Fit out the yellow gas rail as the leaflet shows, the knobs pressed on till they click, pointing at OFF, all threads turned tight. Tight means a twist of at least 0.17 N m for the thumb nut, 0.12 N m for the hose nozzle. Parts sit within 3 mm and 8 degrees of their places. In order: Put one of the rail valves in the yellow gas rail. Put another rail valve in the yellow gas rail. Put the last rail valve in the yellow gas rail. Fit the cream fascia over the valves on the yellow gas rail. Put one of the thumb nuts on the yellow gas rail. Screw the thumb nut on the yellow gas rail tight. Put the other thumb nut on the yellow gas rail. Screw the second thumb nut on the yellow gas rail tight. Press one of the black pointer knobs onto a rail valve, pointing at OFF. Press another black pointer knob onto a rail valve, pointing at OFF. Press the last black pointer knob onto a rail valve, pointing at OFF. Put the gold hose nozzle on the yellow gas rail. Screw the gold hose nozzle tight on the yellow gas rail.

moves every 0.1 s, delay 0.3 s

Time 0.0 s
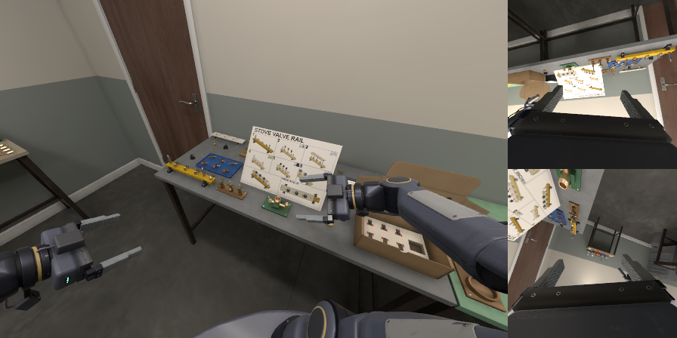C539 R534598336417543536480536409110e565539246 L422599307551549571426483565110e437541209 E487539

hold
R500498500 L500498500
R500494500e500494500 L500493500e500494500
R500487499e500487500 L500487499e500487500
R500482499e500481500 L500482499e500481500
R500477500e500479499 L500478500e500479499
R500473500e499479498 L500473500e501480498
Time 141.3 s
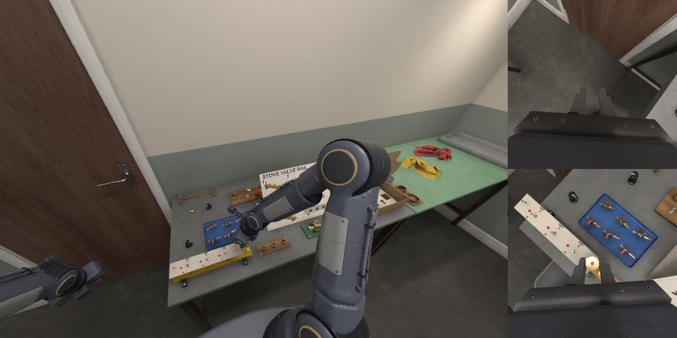C539 R476665338459590517538500593024e536547309 L361670301470592524564501577024e394554241 E480539

R443504478501491500500
R445504479500492500500
R447505479500492501500
R452506481500492501500
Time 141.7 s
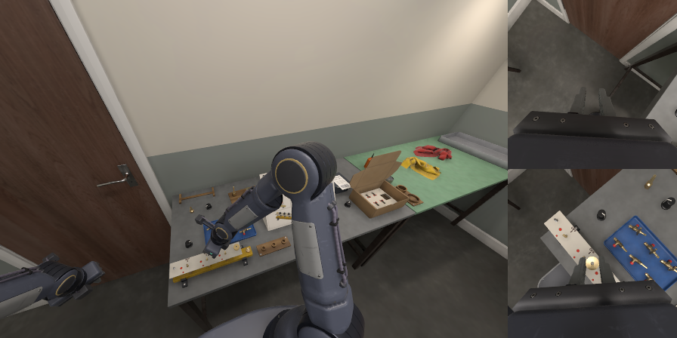C539 R448668327457590511524499597024e516551307 L361671301470592524564500577024e394554241 E480539

R463507485500494501500
R472507488500496501500
R484506493
R493505497500499500500
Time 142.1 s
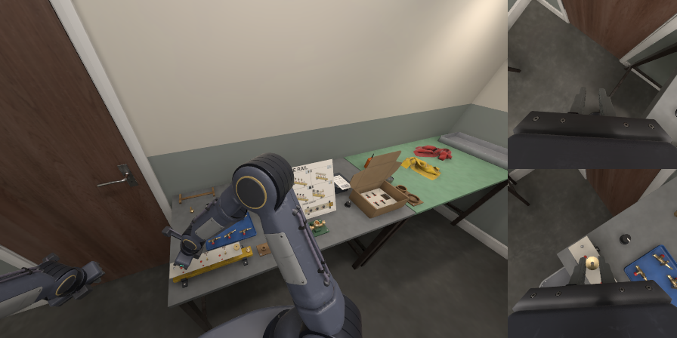C539 R427671319456589506513500599024e501557306 L362671301470592524564500577024e394554241 E480539

R499503499500499500500
hold
hold
hold
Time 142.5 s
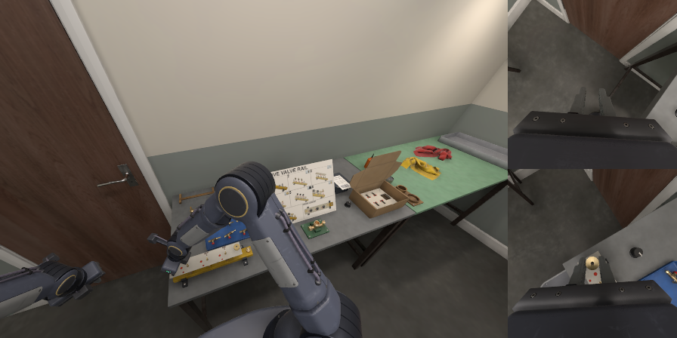C539 R422673317456590505511500599024e497560306 L362671301470592524564500577024e394554241 E480539

hold
hold
R502499500
R503499500
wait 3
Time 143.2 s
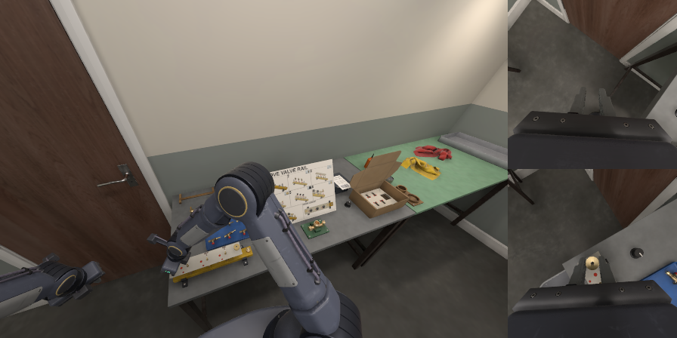C539 R423673318456589505510500599024e497560306 L362671301470592524564500577024e394554241 E480539

R501500499
R501502499
R501503499
R501504499
R501504499500500501500
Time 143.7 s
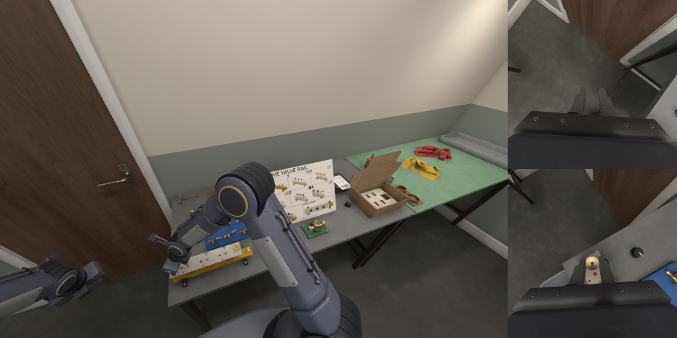C539 R423674318456589505510500599024e497560306 L362671301470592524564500577024e394554241 E480539

R501504499
R502504499
R502504499
R501504500
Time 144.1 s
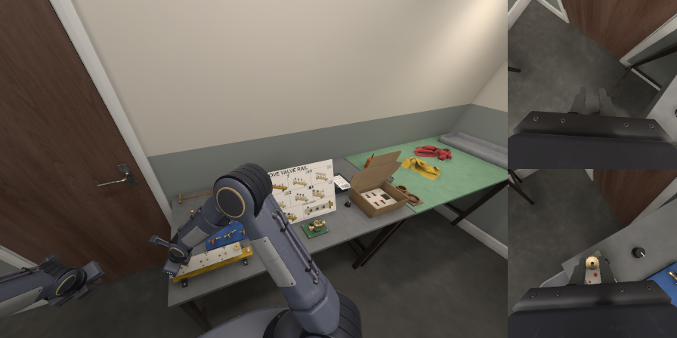C539 R422676317455589505510500599024e496561307 L362671301470592524564500577024e394554241 E480539

R501503500
R501502500
hold
R501500500500500500500
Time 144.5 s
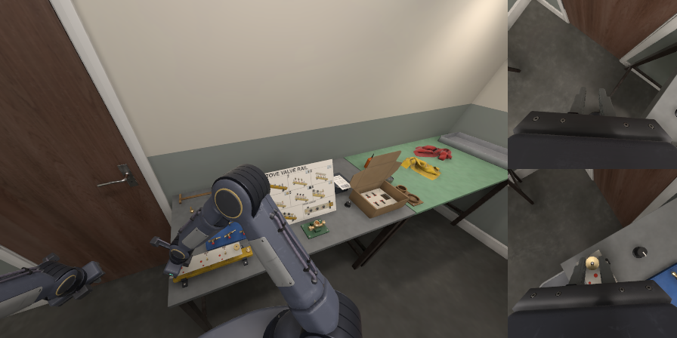C539 R423678317455589505510500599024e495562307 L362671301470592524564500577024e394554241 E480539

hold
hold
R501500500500500500510
R501500500500500500508
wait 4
R501499498500492496500
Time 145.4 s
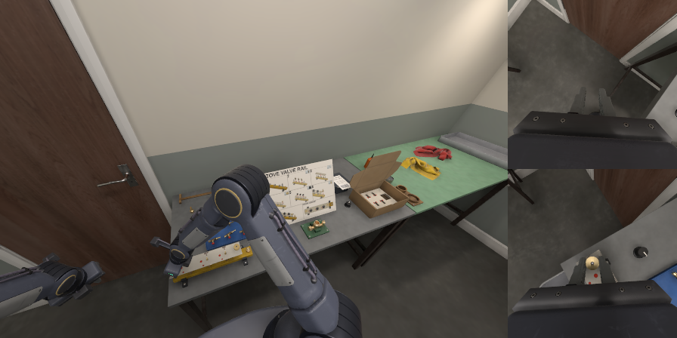C539 R423678318455589504510500599032e495562308 L362671301470592524564500577024e394554241 E480539

R502499498500477489500
R503500499502465483500e502519525
R503500500505459482500
R502500498507456483500
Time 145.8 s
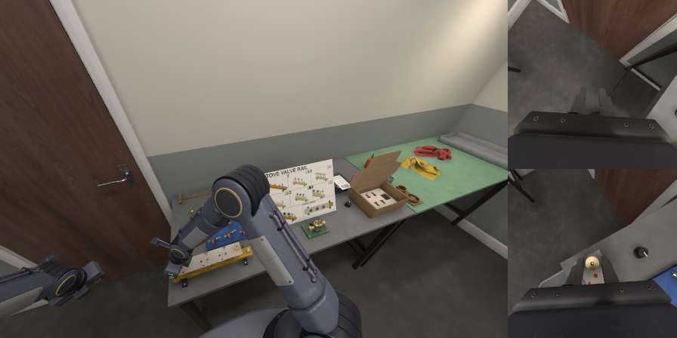C539 R423678317459591500501500600032e497565313 L362670301470592524564500577024e394554241 E480539

R503500499510454484500
R503500500511452488500
R503500500509451493500
R503500500505450497500
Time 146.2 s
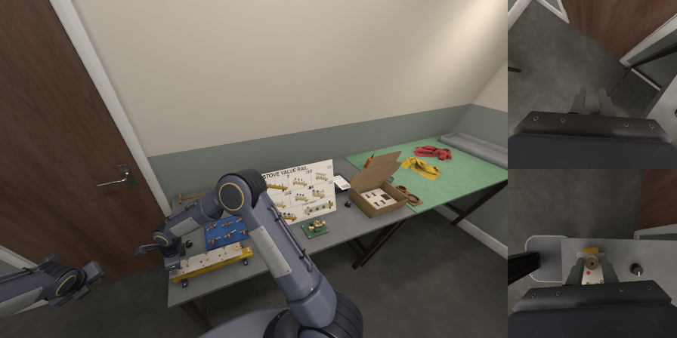C539 R423679317491599493435500576032e491574316 L362671301470592524564500577024e394554241 E480539

R502499500502448499500
R501499499501447500500
R501500499500446500500
R501500499500445500500
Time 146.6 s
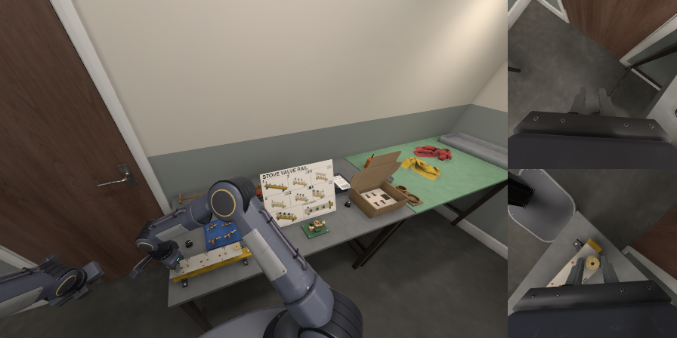C539 R424679317500600499401500511032e490578318 L362671301470592524564500577024e394554241 E480539

R501499500500445500500
R501499499500458501490
R501499499500478501500
hold
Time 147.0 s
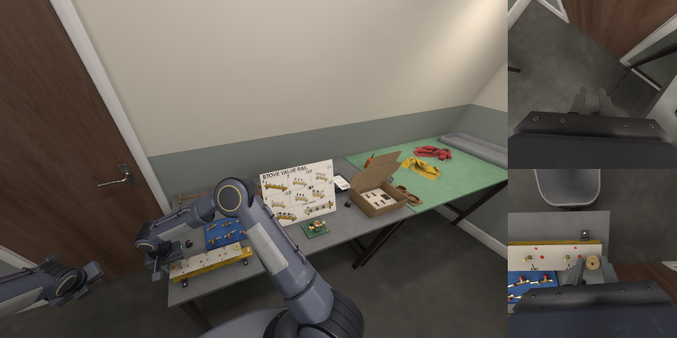C539 R424679317501600500418501443032e492582323 L362671301470592524564500577024e394554241 E480539

hold
R502499500500514500500
R502499500500537500496
R502500500500553500500
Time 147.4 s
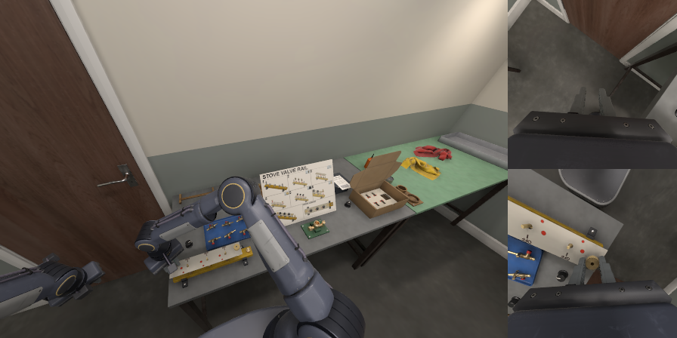C539 R424679317500600500438500422024e492583324 L362671301470592524564500577024e394554241 E480539

R502500500500558500500
R502500500500557500500
R502499500500558500500
R502499500500558499500
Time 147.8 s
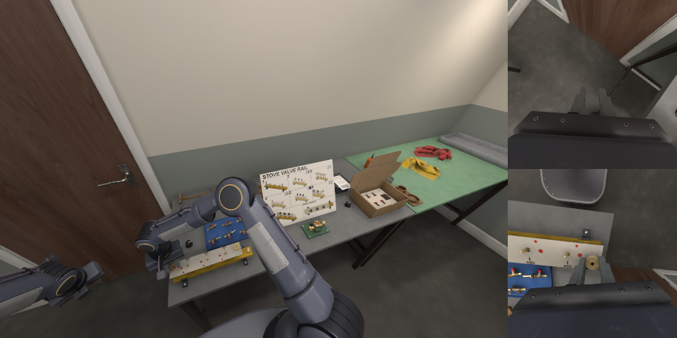C539 R424679317500600500402500479024e491579320 L362671301470592524564500577024e394554241 E480539

R502499500500558499500
R502499500500557500500
R502499500500557500500
R502499500500559499500
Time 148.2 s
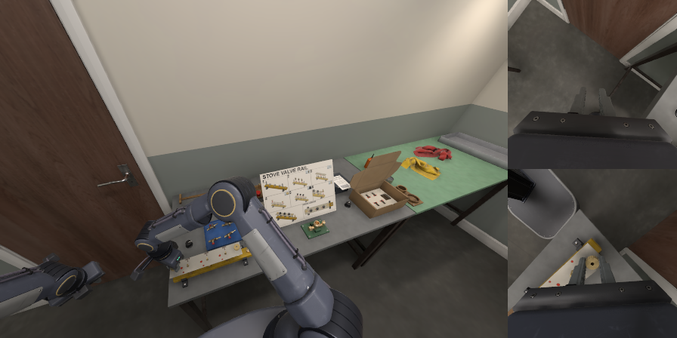C539 R424679317500600499415500553024e488575313 L362671301470592524564500577024e394554241 E480539

R502499500500558499500
R502499500500559499500
R502499500500559500500
R502499500500557500500
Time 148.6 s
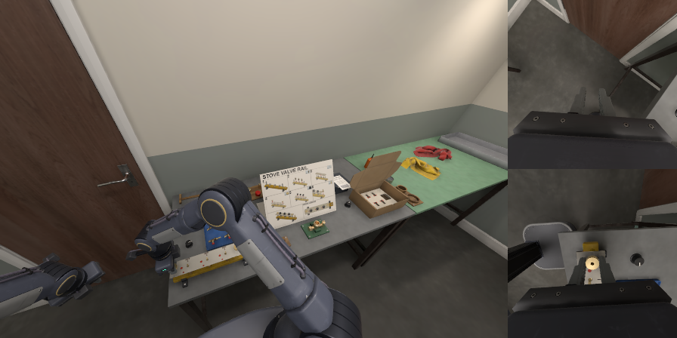C539 R424679317500600499495501600024e485572306 L362671301470592524564500577024e394554241 E480539

R502499500500559500500
R502499500500558499500
R502499500500558499500
R502499500500557500500
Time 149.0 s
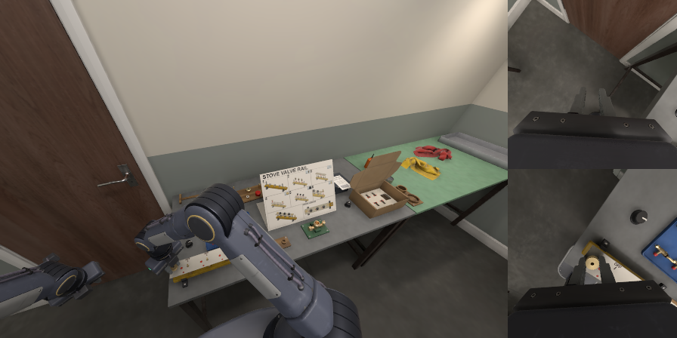C539 R424679317499600500566501575024e481570298 L362671301470592524564500577024e394554241 E480539

R502499500501558500500
R502499500501558499500
R502499500500558499500
R502499500500558500500
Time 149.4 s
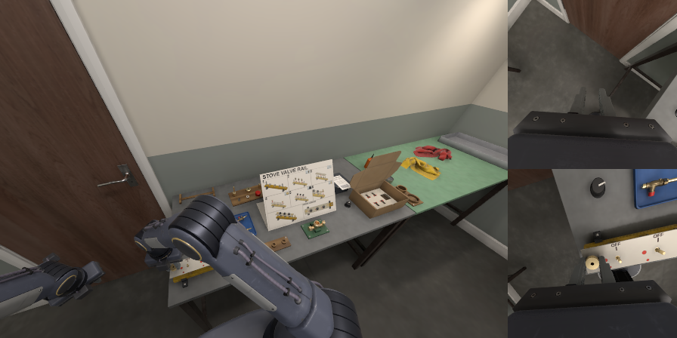C539 R424679317500600500599500487024e477570289 L362671301470592524564500577024e394554241 E480539

R502500500501559500500
R501499500501544500500
R501499500500523500500
hold
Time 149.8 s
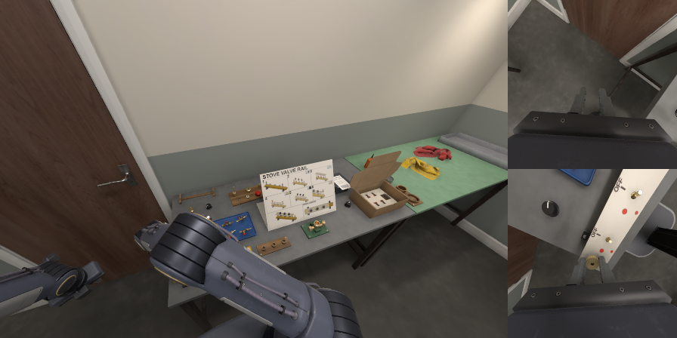C539 R424679317500600500563500422024e474571281 L362671301470592524564500577024e394554241 E480539

hold
R501499500501499500510
R501499500501499500507
R501499500500500500500
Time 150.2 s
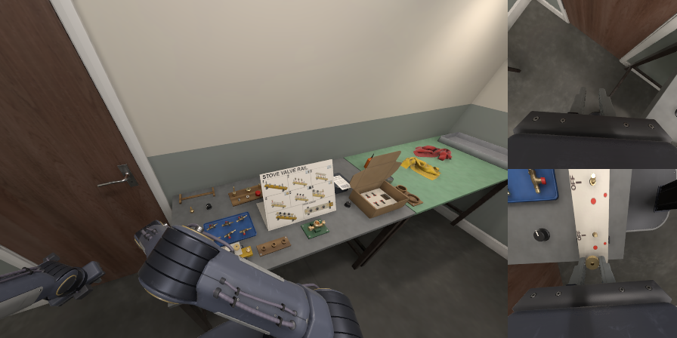C539 R424679317500600500536500407024e472572279 L362671301470592524564500577024e394554241 E480539

hold
hold
hold
R502500498500496500500
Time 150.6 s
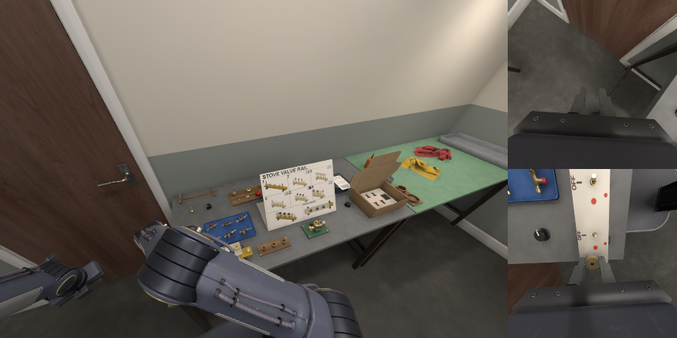C539 R424679318500600500536500407032e472572279 L362671301470592524564500577024e394554241 E480539

R502500499500476500500
R501499500500454500500
R501499500500443500500
R501499499500441500500
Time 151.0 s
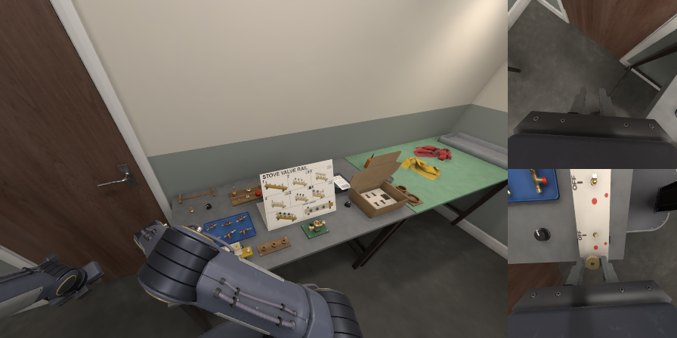C539 R424679317500600500549500413031e473572280 L362671301470592524564500577024e394554241 E480539

R501499499500443500500
R501499499500442500500
R501499499500442501500
R502499500500442500500
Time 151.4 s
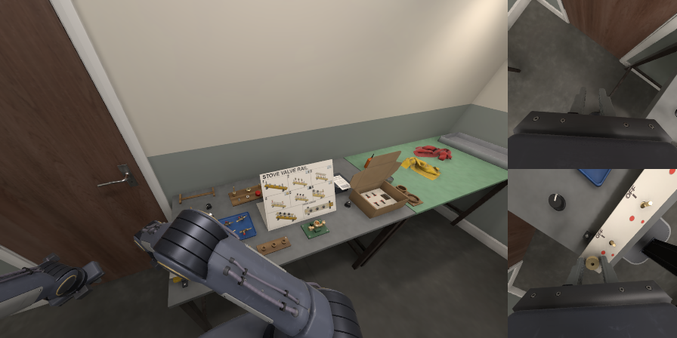C539 R424679317500600500595500470031e477570289 L362671301470592524564500577024e394554241 E480539

R502499500500442500500
R501499499500441500500
R501500499500443500500
R501500500500442500500
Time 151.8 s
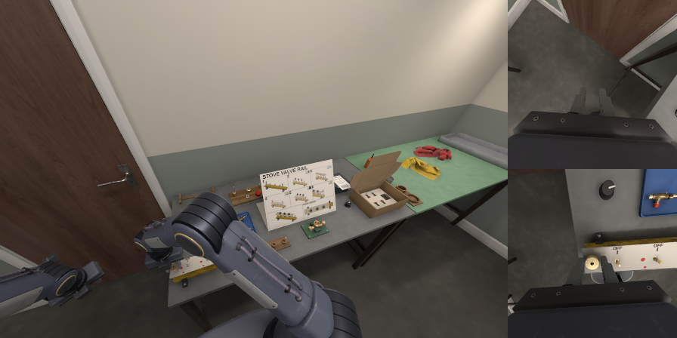C539 R424679317500600500584500554031e481570298 L362671301470592524564500577024e394554241 E480539

R501499500500443500500
R501499499500442500500
R501499499500441500500
R502499499500442500500
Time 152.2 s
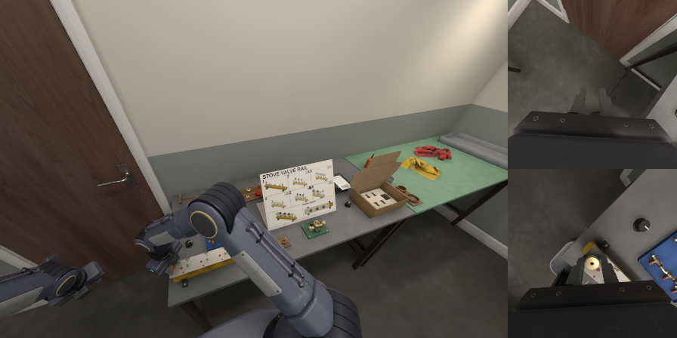C539 R424679317500600500503500600031e484572306 L362671301470592524564500577024e394554241 E480539

R502499500500443500500
R501500500500442500500
R501500499500441500500
R502500499500442500500
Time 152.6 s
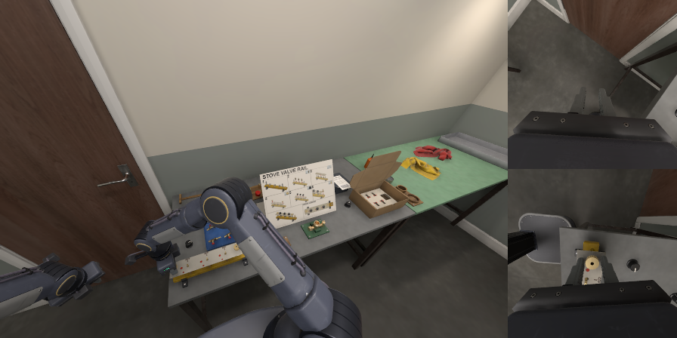C539 R424679317500600500425500566031e488575314 L362671301470592524564500577024e394554241 E480539

R501499499500441500500
R501499500500443500500
R501499499500443500500
R501500499500446500490
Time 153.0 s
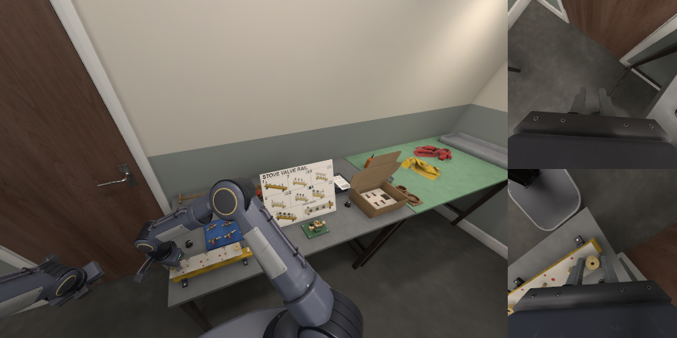C539 R424679317501600500400501494031e490579320 L362671301470592524564500577024e394554241 E480539

R502500499500467500500
R501499500499489501500
hold
R502499500500504500500
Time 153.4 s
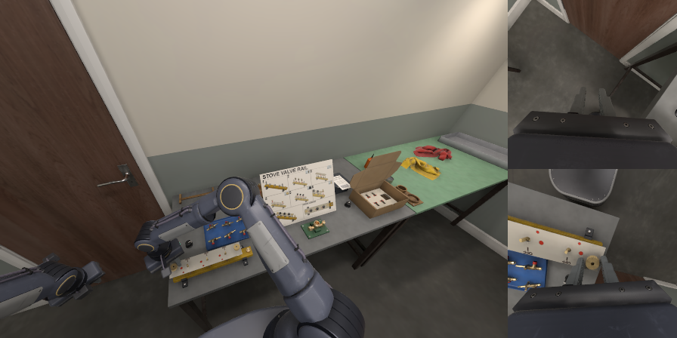C539 R424679317501600500436501423025e492583324 L362671301470592524564500577024e394554241 E480539

R502499500501525500500
R502499500500547500500
R502499500500557500500
R502499500500559499500
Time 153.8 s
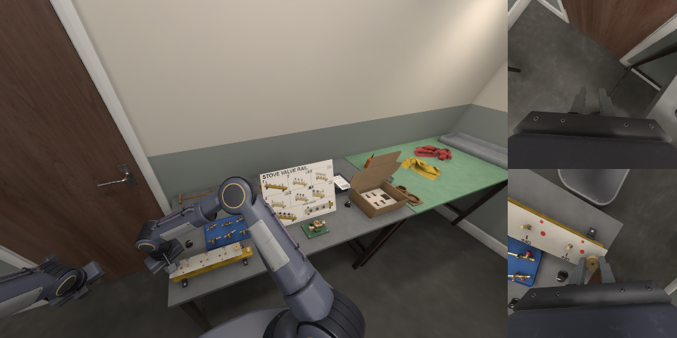C539 R424679317500600500427500431024e492583324 L362671301470592524564500577024e394554241 E480539

R502499500500559499500
R502499500501558500500
R502499500501558500500
R502499500500559499500
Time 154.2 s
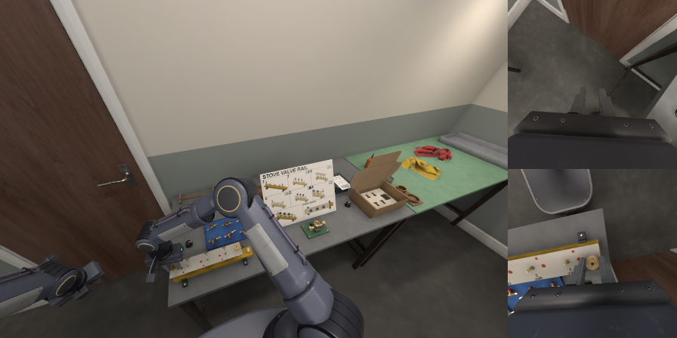C539 R424679317500600499401500511024e490578318 L362671301470592524564500577024e394554241 E480539

R502499500500559499500
R502499500500559500500
R502499500500558500500
R501499500500559500500
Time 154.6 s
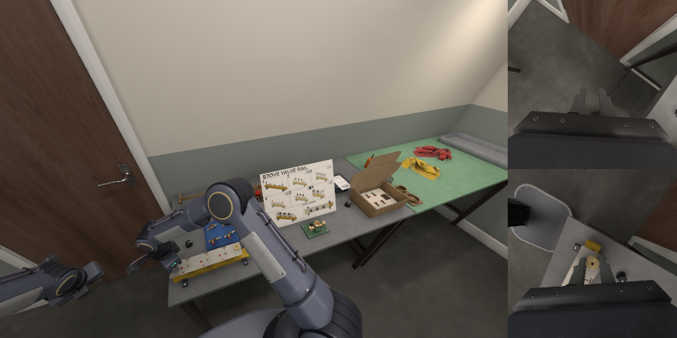C539 R424679317500600499436500577024e487574311 L362671301470592524564500577024e394554241 E480539

R501499499500558499500
R501499500500558500500
R501499500501558500500
R501499500501558500500
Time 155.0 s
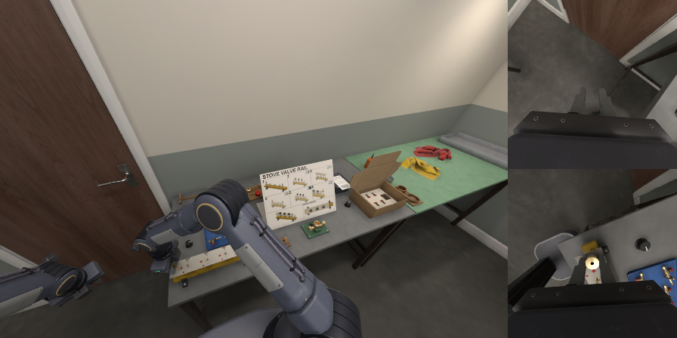C539 R424679317500600499528501596024e483571304 L362671301470592524564500577024e394554241 E480539

R501499500500557500500
R501499500500558500500
R501499500500558500500
R501499501500558500500
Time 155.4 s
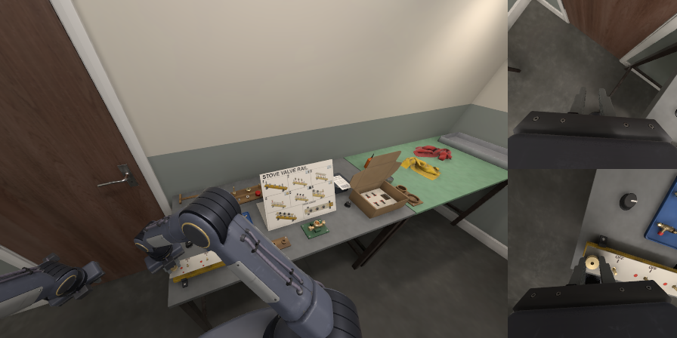C539 R424679317500600500587500550024e480570295 L362671301470592524564500577024e394554241 E480539

R502499501501558500500
R502499500501559500500
R502499500500558500500
R502499500500553500500
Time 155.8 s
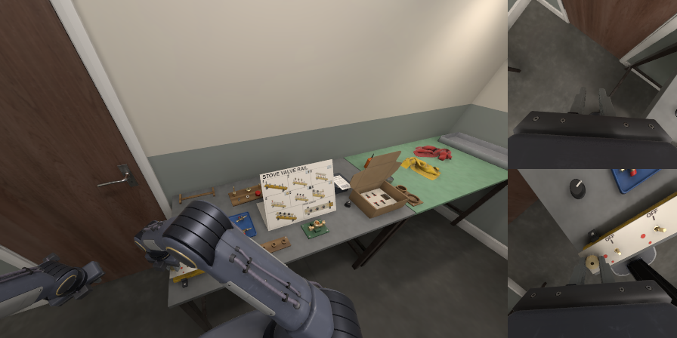C539 R424679317500600500589500455024e476570286 L362671301470592524564500577024e394554241 E480539

R502499500500533499500
R502499500501513499500
hold
hold
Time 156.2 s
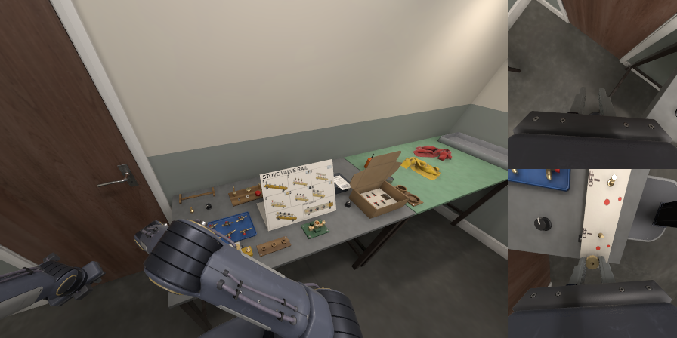C539 R424679317500600500541500409024e473572279 L362671301470592524564500577024e394554241 E480539

R502499500500499500508
hold
hold
R502499499500500500500
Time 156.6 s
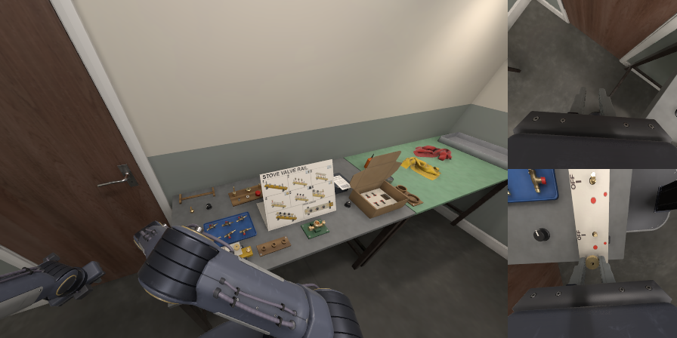C539 R424679317500600500536500407024e473572279 L362671301470592524564500577024e394554241 E480539

R501499499500496500500
R501499499500476500500
R501499499500454500500
R501500499500444500500
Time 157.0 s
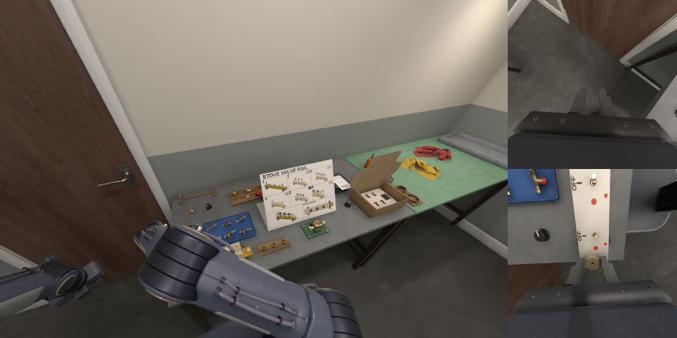C539 R424679317500600500538500408032e473572279 L362671301470592524564500577024e394554241 E480539

R501500500500442500500
R501499500500443500500
R501499499500442500500
R501499499500442500500
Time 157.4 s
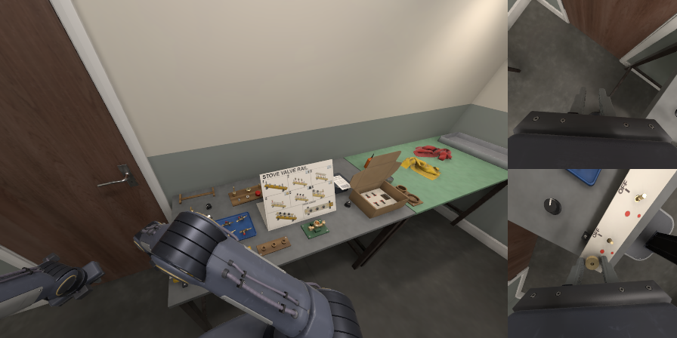C539 R424679317500600501595500470032e476570287 L362671301470592524564500577024e394554241 E480539

R501499499499441500500
R501499500499441500500
R501499500500442500500
R502499499500443500500
